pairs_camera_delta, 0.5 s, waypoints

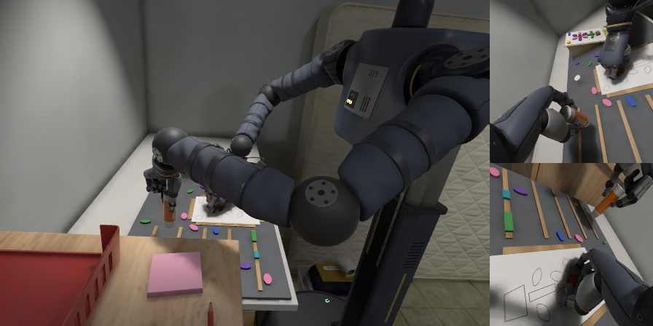R -81 155 933, -6 90 43, -67 29 -68, 10, tips 18 28 107, 18 64 108, 6 44 69, -10 41 61, -21 40 56. L -190 102 719, -9 91 40, 43 40 -81, 22, tips 16 -30 124, 24 -67 125, 7 -67 125, -10 -43 56, -22 -42 51. Base. Camera 531, 9 -91 -40

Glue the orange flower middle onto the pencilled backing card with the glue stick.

R: position x=+2 y=-13 z=-7 grip=+8 thumb thumb_x=-1 thumb_y=-6 thumb_z=+0 index index_x=-1 index_y=+7 index_z=+0 middle middle_x=+0 middle_y=+0 middle_z=+3 ring ring_x=+0 ring_y=+0 ring_z=+2 little little_x=+0 little_y=+0 little_z=+2 | L: position x=+0 y=+0 z=+0 grip=-15 thumb thumb_x=+2 thumb_y=-25 thumb_z=-9 index index_x=-2 index_y=+14 index_z=-4 middle middle_x=+0 middle_y=+13 middle_z=-6 ring ring_x=+0 ring_y=+0 ring_z=+0 little little_x=+0 little_y=+0 little_z=+0 | base forward=+0 left=+0 turn_left=+0.0
